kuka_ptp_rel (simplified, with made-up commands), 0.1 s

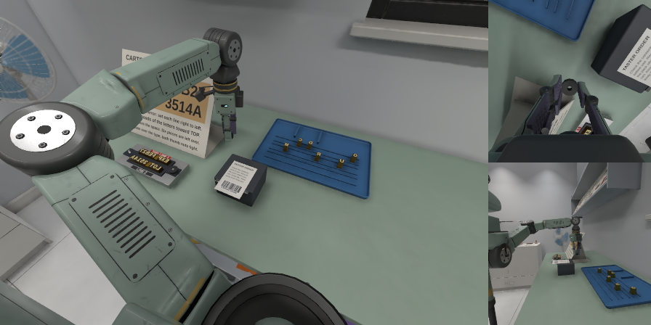R joints -79 112 85 93 68 93 -124, 681 250 932, 1 0 -100, -95 -31 -1, 27. Torso joints 588. Base. Head 21 46. Camera 231 28 1318, 64 24 -73, 35 -94 0

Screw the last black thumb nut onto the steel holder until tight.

PTP_REL {A1 -3.01, A2 -0.36, A3 -0.28, A4 -0.04, A5 0.33, A6 0.31, A7 2.97}
GRIP(18.8)
